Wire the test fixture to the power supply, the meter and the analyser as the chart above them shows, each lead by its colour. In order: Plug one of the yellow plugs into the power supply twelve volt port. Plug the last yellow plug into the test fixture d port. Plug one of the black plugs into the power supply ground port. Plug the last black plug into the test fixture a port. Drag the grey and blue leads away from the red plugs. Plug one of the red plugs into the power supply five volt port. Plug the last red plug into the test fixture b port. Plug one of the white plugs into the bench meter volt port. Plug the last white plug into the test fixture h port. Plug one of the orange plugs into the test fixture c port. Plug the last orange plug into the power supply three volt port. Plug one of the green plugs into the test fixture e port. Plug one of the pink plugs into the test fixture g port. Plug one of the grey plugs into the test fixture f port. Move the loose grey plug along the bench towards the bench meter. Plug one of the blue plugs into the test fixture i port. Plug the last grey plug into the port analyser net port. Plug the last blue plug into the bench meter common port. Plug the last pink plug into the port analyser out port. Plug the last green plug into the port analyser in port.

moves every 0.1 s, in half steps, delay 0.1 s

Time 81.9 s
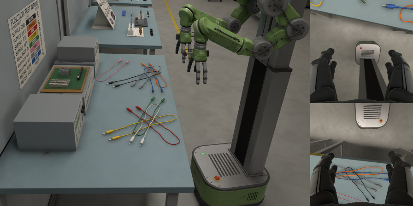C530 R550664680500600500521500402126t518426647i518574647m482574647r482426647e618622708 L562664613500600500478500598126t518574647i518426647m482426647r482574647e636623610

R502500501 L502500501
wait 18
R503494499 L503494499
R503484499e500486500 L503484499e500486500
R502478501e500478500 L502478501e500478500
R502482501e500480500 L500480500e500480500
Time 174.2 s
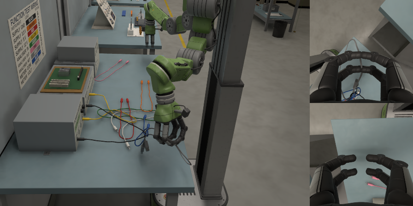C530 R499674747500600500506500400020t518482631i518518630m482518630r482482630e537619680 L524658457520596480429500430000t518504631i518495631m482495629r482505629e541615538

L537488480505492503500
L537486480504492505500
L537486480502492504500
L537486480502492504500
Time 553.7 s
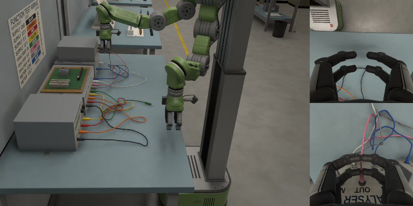C530 R435668692502600500504500400000t519494630i518506632m482507630r482492630e510618697 L527676512500600501506501400020t518518631i518482630m482481630r482518631e556636580

hold
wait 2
R493496500500500500500r500529475
R487494499499500497500
R481492501500500496500
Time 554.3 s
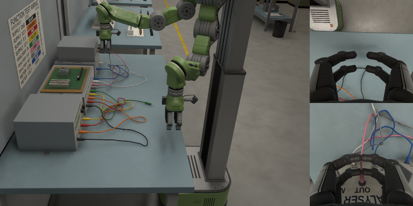C530 R435668692502600500504500400000t519494630i518506631m482508630r482492630e510618697 L527676512500600501506501400020t518518631i518482630m482481630r482518631e556636580

R480492502
R483494502
hold
R492494502
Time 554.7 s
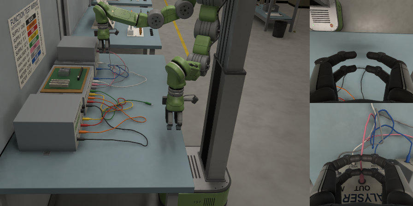C530 R434668692505600500504500400000t519494630i518506631m482507630r482492630e506615697 L527676512499600501506501400020t518518631i518482630m482481630r482518631e556636580

R496494502
hold
R496494502500500500500
hold
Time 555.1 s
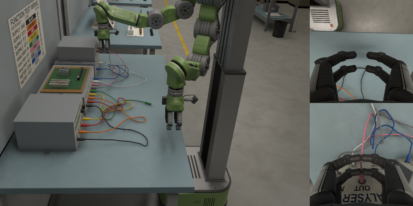C530 R434668692505600500504500400000t519494630i518506631m482507630r482492630e507616697 L527676512500600501506501400020t518518631i518482630m482481630r482518631e556635580

hold
R499494502t499520483i500469471m500471475
R503492502t499514488i500477480m500478483r500522483
R510478503t500500496i500495493m500495495r500505495
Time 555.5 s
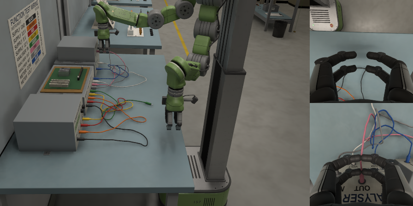C530 R434668692505600500504500400000t518494631i518506631m482507630r482492630e507616697 L527676512500600501506501400020t518518631i518482630m482481630r482518631e556636580

R521464503501500503500t500490500i500510499m500509500r500491500
R557458501499496506500t500488501i500513500m500511500r500489500
R594462494499488509500t500489502i500514501m500511501r500489501
R600488465499466506500t500496501i500507501m500506501r500494501
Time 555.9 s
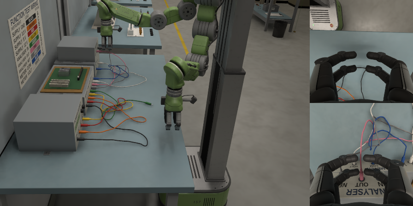C530 R443661692501600500508500400018t518482631i518516630m482517630r482483630e518618697 L526676512500600501506501400020t518518631i518482630m482481630r482518631e556636580

R582508434499442502500i500502500m500502500r500498500
R563522414501424498500
R554526406501418498500
R551524403499416497500
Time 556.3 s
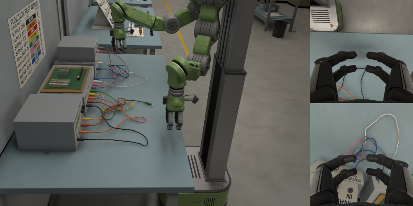C530 R458664675499600501554501416021t519482631i518518630m482518631r482482630e530621693 L527676512500600501506501400020t518518631i518482630m482481630r482518631e556635580

R553520404498416499500
R554516402498416499500
R554516402498418499500
R550518400498418499500
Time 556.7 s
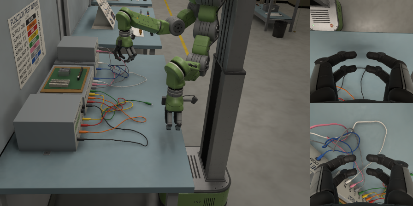C530 R468668654500600501592500461021t519482631i518518630m482518631r482482630e535622688 L527676512500600500506501400020t518518631i518482630m482481630r482518631e556636580

R549520399498418499500
R546520395498418499500
R547518393498418499500
R549518390497418501500
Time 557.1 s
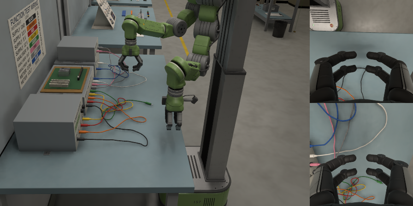C530 R478672632500600501598499520021t519482631i518518630m482518631r482482630e536621681 L527676512500600500506501400020t518518631i518482630m482481630r482518631e556636580

R549520390497418501500
R549524390497420501500
R548532392498422499500
R545548401498428499500
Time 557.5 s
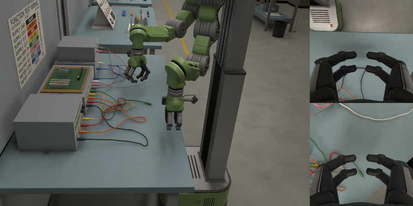C530 R488678609500600501571499571021t519482631i518518630m482518631r482481630e535620669 L527676512500600500506500400020t518518631i518482630m482481630r482518631e556636580

R537562415496440500500
R523562448496462500500
R510548478497484501500
R504528498497496501500
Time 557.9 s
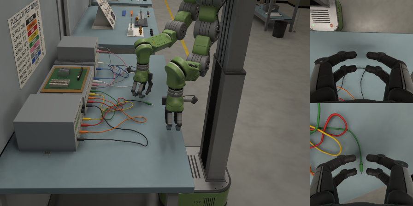C530 R493690596500600501546499589021t519482631i518518630m482518631r482481630e534620661 L527677512500600501506501400020t518518631i518482630m482481630r482518631e556636580

hold
hold
hold
hold
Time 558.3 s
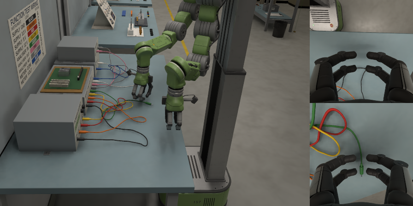C530 R493691597500600500546500589021t519482631i518518630m482518631r482481630e534621661 L527676512500600500506500400020t518518631i518482630m482481630r482518631e556636580

hold
R502498501
R502496501
hold
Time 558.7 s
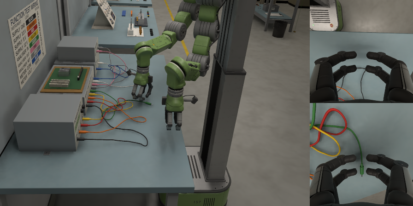C530 R493691596500600500546500589021t519482631i518518630m482518631r482481630e534621661 L527676512500600501506501400020t518518631i518482630m482481630r482518631e556636580

hold
hold
R501516503
R502532504
R502540504500502500500
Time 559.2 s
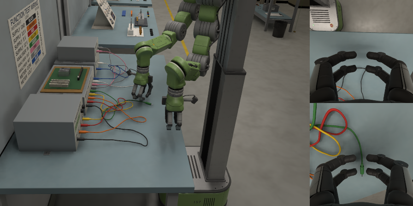C530 R493694596500600500546500589021t519482631i518518630m482518631r482481630e534621661 L527676512500600501506501400020t518518631i518482630m482481630r482518631e556636580

R502534504
R502522504
hold
Rm500500501r500500501
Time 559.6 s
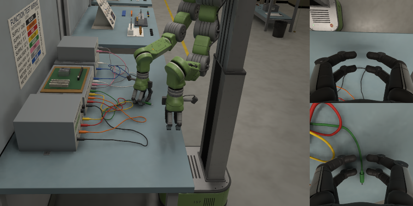C530 R493699596500600500547500588020t519483630i518518630m482518630r482482630e534622661 L527676512500600500506501400020t518518631i518482630m482481630r482518631e556636580

hold
Rt500502501i500498501m500498501r500502501
Rt500504501i500496501m500496501r500504501
Rt500504500m500495500r500505500
Rt500503500i500495500m500495500r500505500
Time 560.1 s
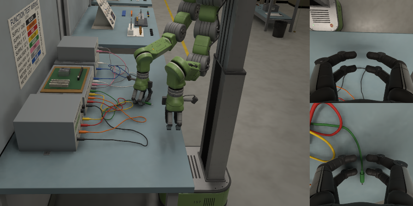C530 R493699596500600500547500588015t519485630i518516630m482516630r482484630e534622661 L527676512500600501506501400020t518518631i518482630m482481630r482518631e556636580

Rt500503500i500495500m500495500r500505500
Rm500496501r500504501
Rt500503501i500496501m500496501r500504501
Rt500503501i500496501m500496501r500504501
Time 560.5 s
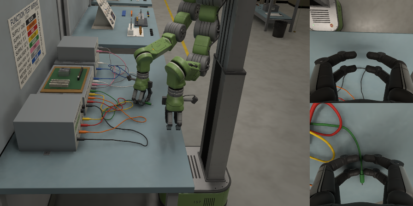C530 R493699596500600500547500588006t519489630i518511630m482511630r482489630e534622661 L527676512500600501506501400020t518518631i518482630m482481630r482518631e556636580

Rt500503500i500496500m500501500r500499500
Rt500504500i500495500m500501500r500499500
Rt500504500i500495500
hold
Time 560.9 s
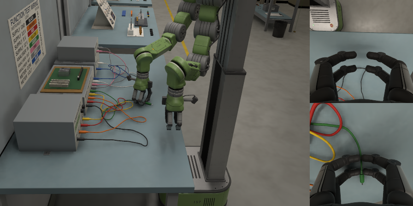C530 R493699596500600500547500588000t519492630i518507630m482511630r482490630e534622661 L527676512500600501506501400020t518518631i518482630m482481630r482518631e556636580

Rt500503498i500495497m500495498r500505498
Rt500511492i500482488m500482489r500518489
Rt500518485i500473477m500473479r500527479
Rt500520483i500470473m500472475r500528475
